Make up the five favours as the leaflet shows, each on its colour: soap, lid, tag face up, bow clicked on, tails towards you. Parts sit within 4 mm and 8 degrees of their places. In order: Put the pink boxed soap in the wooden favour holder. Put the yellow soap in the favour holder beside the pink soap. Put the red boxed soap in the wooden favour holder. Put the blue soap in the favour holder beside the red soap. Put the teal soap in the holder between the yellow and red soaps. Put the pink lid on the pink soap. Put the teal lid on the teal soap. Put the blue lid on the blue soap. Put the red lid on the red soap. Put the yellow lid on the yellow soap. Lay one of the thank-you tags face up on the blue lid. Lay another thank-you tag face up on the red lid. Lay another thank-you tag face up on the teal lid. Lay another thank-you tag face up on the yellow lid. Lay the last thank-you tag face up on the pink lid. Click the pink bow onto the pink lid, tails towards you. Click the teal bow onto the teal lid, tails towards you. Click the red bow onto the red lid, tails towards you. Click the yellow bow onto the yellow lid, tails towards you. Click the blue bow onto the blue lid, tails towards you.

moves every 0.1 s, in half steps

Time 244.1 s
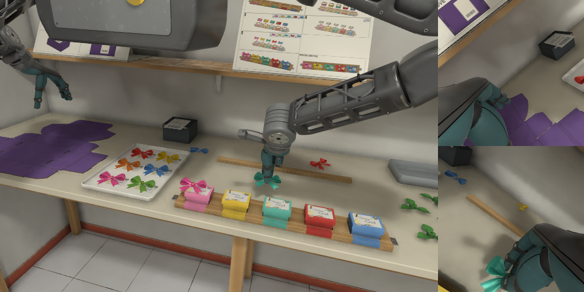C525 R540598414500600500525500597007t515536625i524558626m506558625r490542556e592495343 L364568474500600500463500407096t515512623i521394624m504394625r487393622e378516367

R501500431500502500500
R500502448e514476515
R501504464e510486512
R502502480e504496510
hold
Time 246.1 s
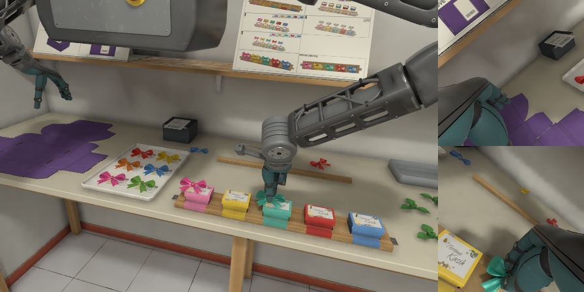C525 R540603401502600493529506595007t515536625i524558626m506558625r490542556e591495342 L364568474500600500464500407096t515512623i521394624m504394625r487393622e378516367

R500512500
R500512500
R501514497
R501516497
Rt503522493i498491497
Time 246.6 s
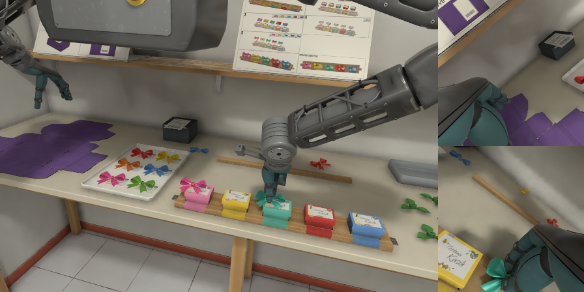C525 R540603401502600493530506595007t514534625i524556625m506556625r490543556e591496342 L365568474500600500463500407096t515512623i521394624m504394625r487393622e378516367

hold
hold
R500512496
R501508497
R501502497
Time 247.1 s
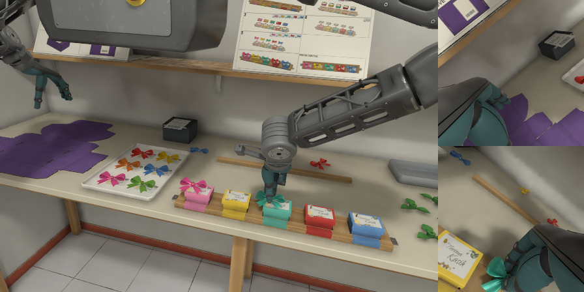C525 R540603401502600493529506595007t514535625i523557626m506557625r490543556e591495342 L364568474500600500464500407096t515512623i521394624m504394625r487393622e378517367

R501498497
R502494499
R500492500
hold
R500498500
hold
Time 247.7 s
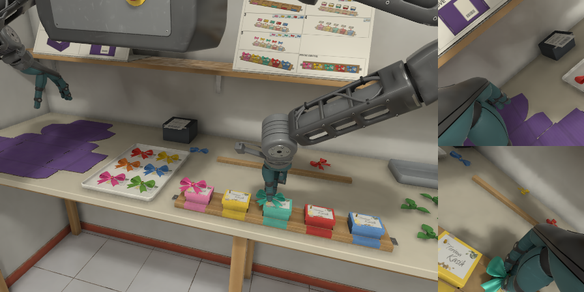C525 R540602401502600493529506595007t514535625i523558626m506557625r490543556e592494343 L364568474500600500463500407096t515512623i521394624m504394625r487393622e378516367

hold
R500506500
R500512500t502515495i499492497m500493497
Rt500505499i500497499m500498499
Rt500499500i500501500m500501500
Rt500497500i500504500m499503500
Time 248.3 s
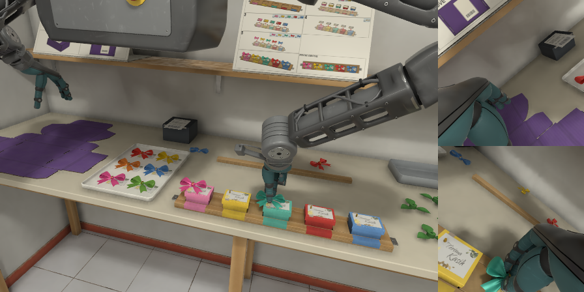C525 R540603401502600493529506595009t514534626i524558626m507558626r490543556e591495342 L364568474500600500463500407096t515512623i521394624m504394625r487393622e378516367

Rt500495500i500505500m500505500
Rt501485498i500515499m500515499r500498504
Rt501484498i500516499m500512499r500497506
Rt501485498i500512499m500507500r500497507
Rt501496500i500501500r500499506
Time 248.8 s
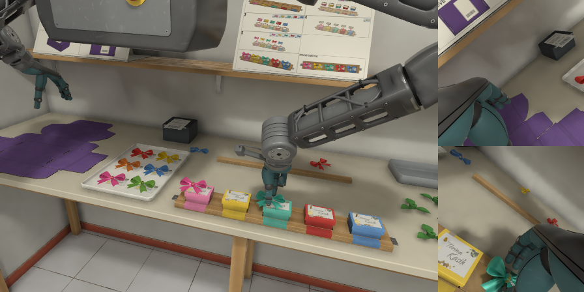C525 R540603401502600493529506595039t515519623i523574625m506572625r490540562e591495342 L364568474500600500464500407096t515512623i521394624m504394625r487393622e378517367

Rt500503501i500496501
Rt500505501m500499500
Rr500500501
Rt500502500
hold
R500498500t500499500i500501500m500501500
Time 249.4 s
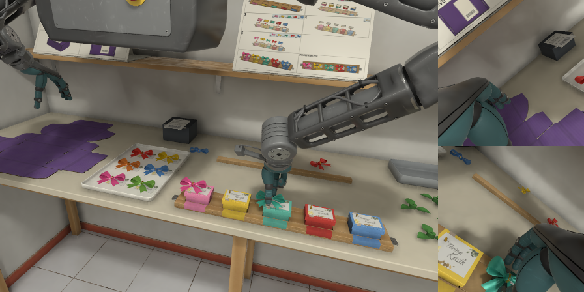C525 R540603401502600493529506595033t515523624i523570626m506571625r490540566e591495342 L364568474500600500463500407096t515512623i521394624m504394625r487393622e378516367

R502486503497502507500t500499500
R504472510492502514500
R508472528491500515500
R512480549491500515500
R518492569491500515500
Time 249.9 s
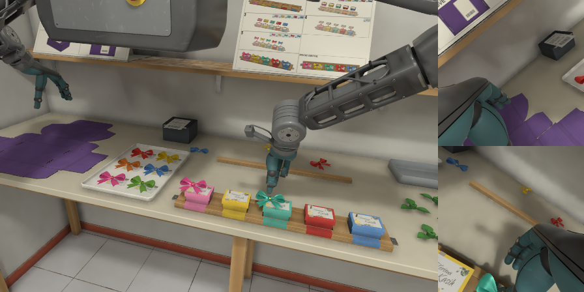C525 R541598406492599487529515595035t515522624i523571626m506571625r490540566e597489349 L364568474500600500463500407096t515512623i521394624m504394625r487393622e378517367

R524500582492500514500
R529504591493500511500
R530506592493498511500
R536508591496494512500
R542508589499488510500
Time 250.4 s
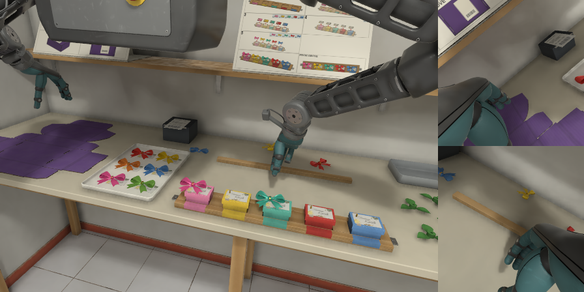C525 R550599432480596480523524594035t515522624i523571626m506572625r490540566e596498352 L364568474500600500464500407096t515512623i521394624m504394625r487393622e378516367

R547508586501482509500
R548508583505478508500
R555508579507476507500
R562508575509474506500
R567508571511472502500
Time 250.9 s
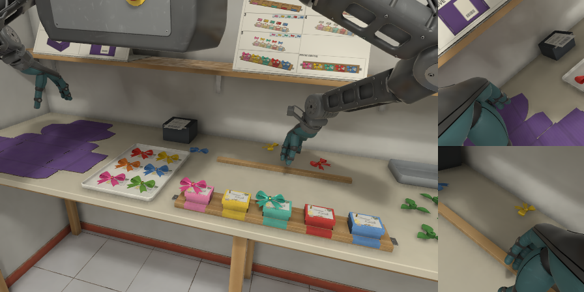C525 R564602453478596481501520598035t515522624i523571626m506572625r490540566e596506361 L364568474500600500464500407096t515512623i521394624m504394625r487393622e378516367

R569510568513472501500
R572512561512470500500
R574512557513470499500
R575514552514470496500
R577516546515470493500
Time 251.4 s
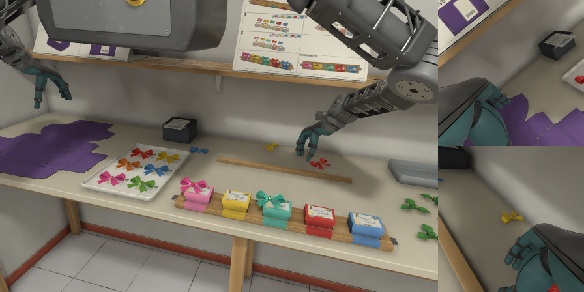C525 R584605469483598487474509596035t515522624i523571626m506572625r490540566e595514373 L364568474500600500463500407096t515512623i521394624m504394625r487393622e378516367

R575514540514470491500
R570512536514470491500
R560510528514472489500
R548510519513472487500
R534510512512474485500
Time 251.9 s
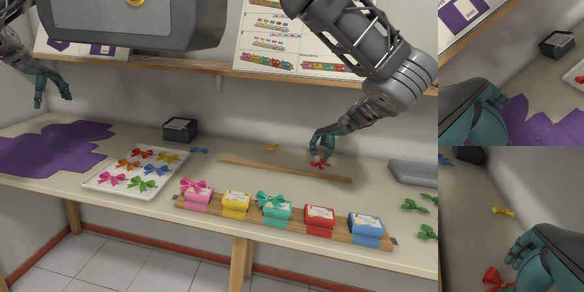C525 R600608477493600496452501588035t515522624i523571626m506572625r490540566e591521384 L364568474500600500463500407096t515512623i521394624m504394625r487393622e378516367

R521508508509478485500
R511504502505488490500
hold
hold
hold
R492506498500498500500
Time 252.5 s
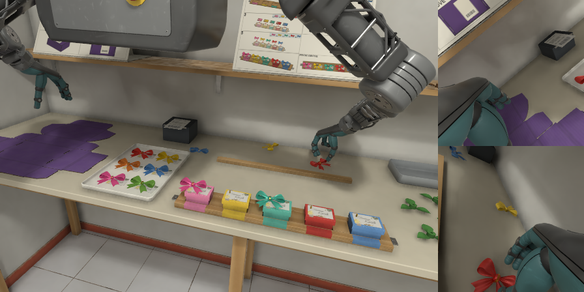C525 R603609478500600500444500583035t515522624i523571626m506572625r490540566e590522385 L364568474500600500464500407096t515512623i521394624m504394625r487393622e378517367

R488512496
R489520498
R494524499
R498522501
R500516500
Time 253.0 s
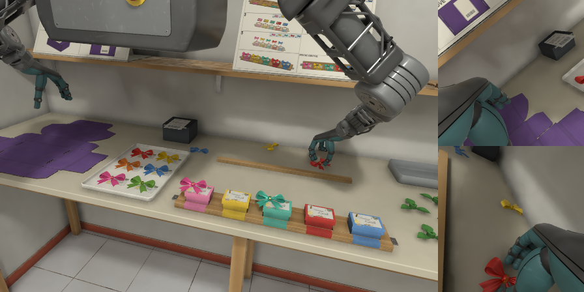C525 R601614477500600500443500582035t515522624i523571626m506572625r490540566e588525386 L364568474500600500463500407096t515512623i521394624m504394625r487393622e378517367

R503508501
hold
hold
Rt500505500i500494500m500495500
hold
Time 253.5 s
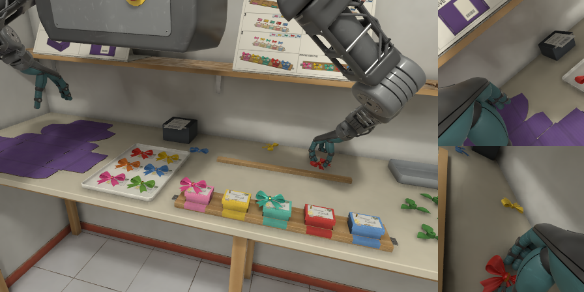C525 R601615478500600500443500582033t515522624i523571626m506571625r490540566e588525387 L364568474500600500463500407096t515512623i521394624m504394625r487393622e378516367

Rt500505500i500494500m500495500
Rt500504500i500493500m500495500
Rt500504500i500494500m500495500
Rt500504500i500493500m500495500
Rt500504500i500493499m500495500
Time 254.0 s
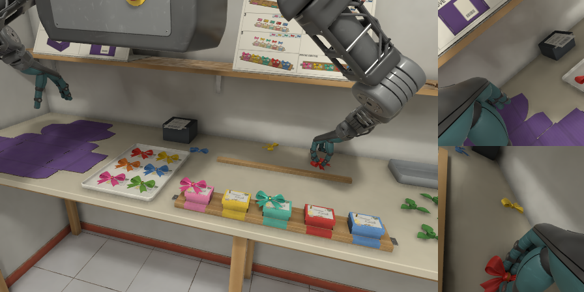C525 R601615478500600500443500582016t515530624i524560626m506562626r490540566e588525387 L364568474500600500464500407096t515512623i521394624m504394625r487393622e378517367

Rt500504500i500493500m500495500
Rt500505500i500493500m500494500
Rt500506500i500499500m500499500
Rt500506500
Rt500506498i499494498m500496498
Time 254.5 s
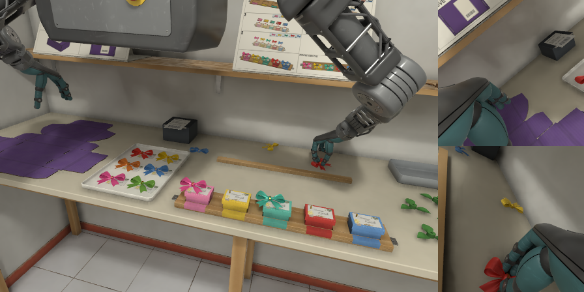C525 R602615477500600500443500582011t515533625i524557626m507560626r490540566e588525387 L364568474500600500463500407096t515512623i521394624m504394625r487393622e378516367

Rt501511496i498489497m499492497r500501498
Rt501516494i497486496m499488495r500500497
Rt502519493
Rm500491496r500500497
Ri498490496r500500497
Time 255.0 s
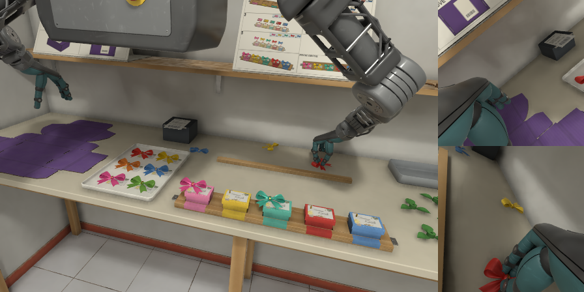C525 R601615477500600500443500582007t515533624i523554626m507557625r490540562e588525387 L364568474500600500464500407096t515512623i521394624m504394625r487393622e378517367

Rm499492496
Rr500500497
hold
hold
Rr500501498
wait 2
R499500498r500501499
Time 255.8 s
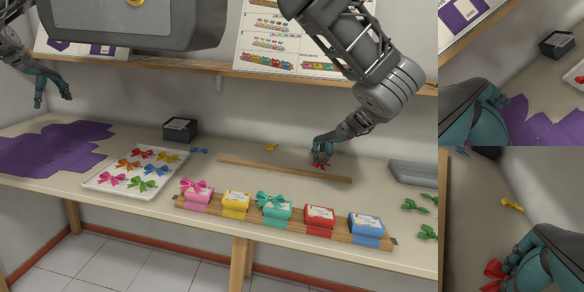C525 R601615478500600500443500582007t515533624i524554626m506557625r490541557e588525387 L364568474500600500463500407096t515512623i521394624m504394625r487393622e378516367

R493490497496502500500
R489478493489508502500
R480470487488516503500
R468470475488522503500
R453476463487526501500e526458451
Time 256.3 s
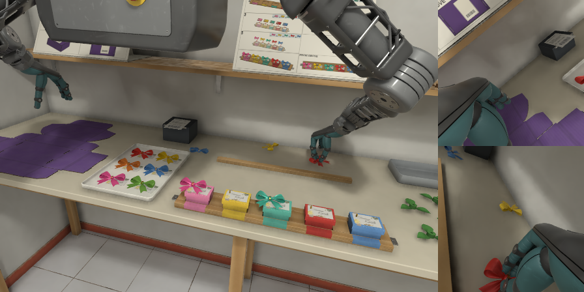C525 R597610474498600492452506587007t515532624i524554626m506557625r490542556e591520381 L364568474500600500463500407096t515512623i521394624m504394625r487393622e378517367

R445482454488530500500
R440482446490532499500
R437486438490532499500
R439486434492534498500
R443486432492534498500
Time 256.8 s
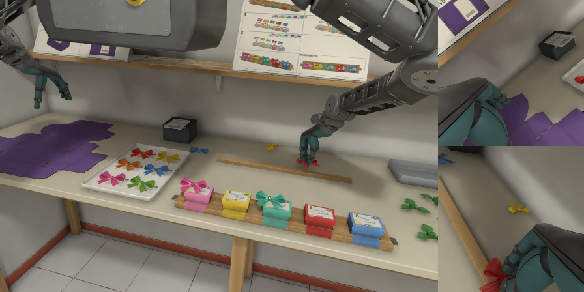C525 R583605461496599483476516596007t515533624i524554626m506557625r490542556e597508367 L364568474500600500463500407096t515512623i521394624m504394625r487393622e378516367

R448486426493534497500
R455488425495534496500
R460488421497532495500
R465486418497532495500
R471486417500530496500
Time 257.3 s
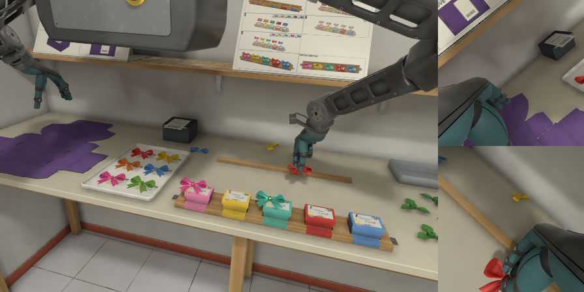C525 R569601438495598480509521597007t515533624i524554626m506557625r490542556e599495357 L364568474500600500463500407096t515512623i521394624m504394625r487393622e378516367

R477488415501526494500
R484488411504520495500
R488488410505514497500
R494488412506506498500
R498492414508502497500
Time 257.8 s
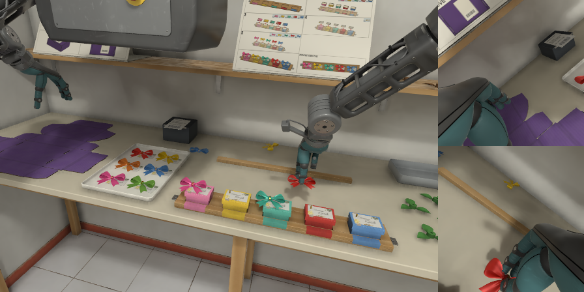C525 R565598417496599483525517595007t515533624i524553626m506557625r490542556e602475359 L364568474500600500463500407096t515512623i521394624m504394625r487393622e378516367

R501494419511500498500
R503498427511500498500
R506502439511500498500
R507506451512500497500
R505506464512500497500
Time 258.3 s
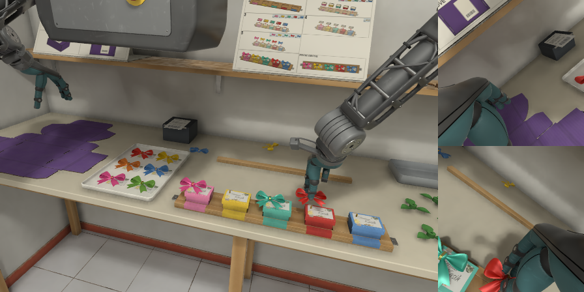C525 R566598397498600494526506596007t515533624i524553626m506557625r490542556e603469361 L364568474500600500463500407096t515512623i521394624m504394625r487393622e378516367

R502504473511500498500
R500502486506500498500
hold
hold
R499504503497508499500
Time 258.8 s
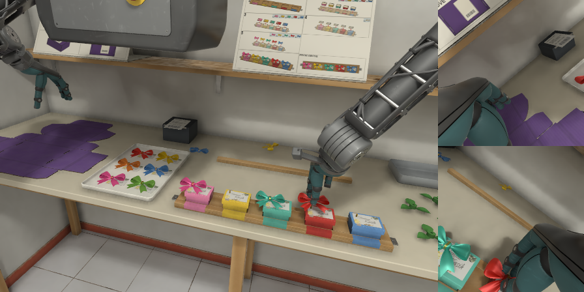C525 R566598394500600499526501597007t515533624i524553626m506557625r490542556e602470360 L364568474500600500463500407096t515512623i521394624m504394625r487393622e378516367

R500508504494514499500
R499510506494514499500
R499510506494512499500
R499510503m500493497r500501499
R500510500
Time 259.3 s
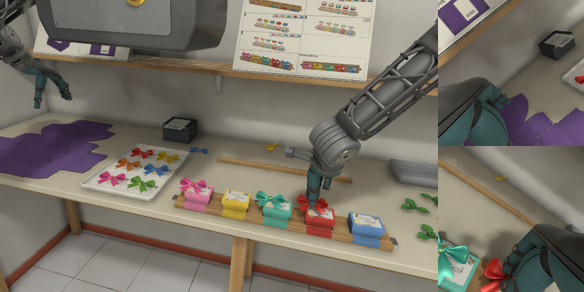C525 R566600395500600495536504593007t515533624i524554626m506557625r490542556e602474358 L364568474500600500464500407096t515512623i521394624m504394625r487393622e378516367

R500510500
R500510500
hold
hold
hold
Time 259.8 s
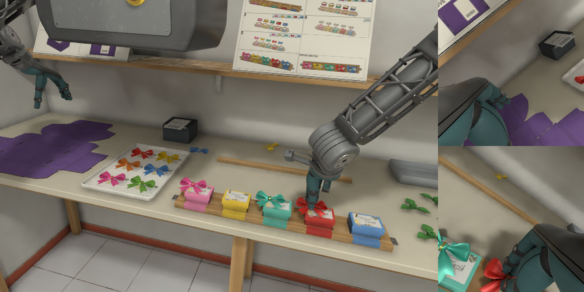C525 R566602394500600495536504593007t515533624i524553626m507557626r490543555e601476357 L364568474500600500464500407096t515512623i521394624m504394625r487393622e378516367

R500504500
R500508500
R500510500
R500510500
R500512500
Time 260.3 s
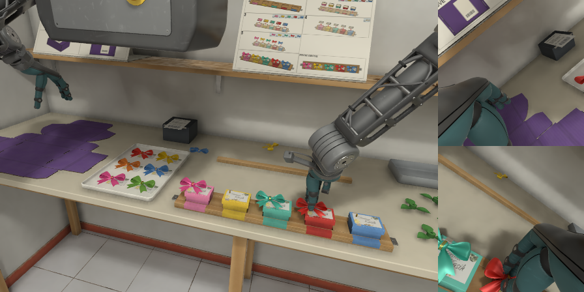C525 R566603395500600495536505593007t515533624i524553626m507556625r490543555e601477356 L364568474500600500463500407096t515512623i521394624m504394625r487393622e378516367

R500514500
R500516500
Rm499492496
R499518498
hold
R500512496
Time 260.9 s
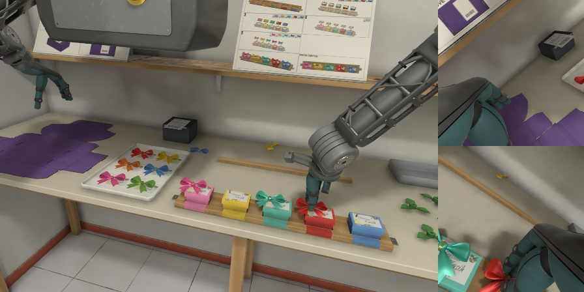C525 R566603395500600495536504593007t514531624i523552625m507555625r490543555e601477356 L365568474500600500463500407096t515512623i521394624m504394625r487393622e378516367

R500508496
R499502498
R499498498
R499494498
R499494498
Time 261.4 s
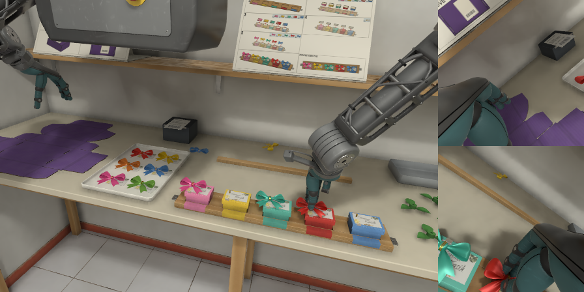C525 R566603395500600495536505593007t514532624i523553626m507556625r490543555e601476357 L364568474500600500464500407096t515512623i521394624m504394625r487393622e378517367

R500496500
hold
hold
R500504500
R500510500t502518494i498490495
